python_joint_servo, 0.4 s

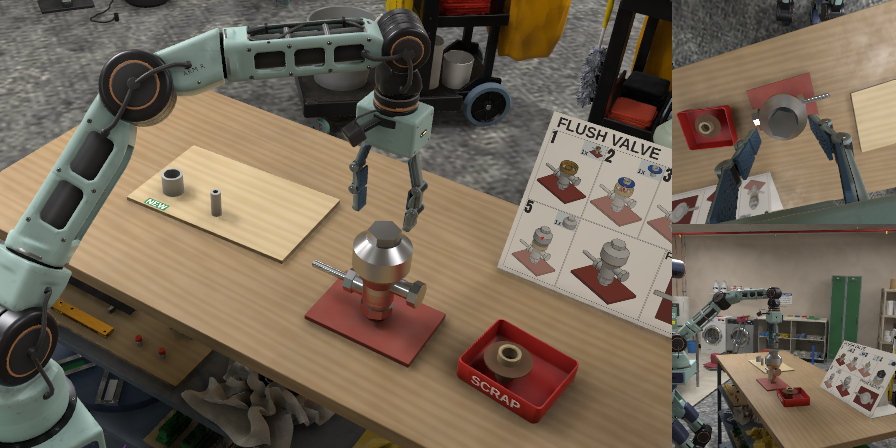R joints -17 43 -62 60 37 94 130, 590 -125 242, 0 0 -100, -30 95 0, 77. Torso joints 304. Base. Camera -177 -844 1038, 53 57 -62, 76 -65 5
arm.servo_j([-0.298, 0.758, -1.074, 1.054, 0.651, 1.644, 2.261])
arm.gripper.move(0.077)
torso.move(0.304)
base.move(0.000, 0.000, 0.000)

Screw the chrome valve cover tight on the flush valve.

arm.servo_j([-0.416, 0.647, -1.167, 1.160, 0.588, 1.677, 2.242])
arm.gripper.move(0.138)
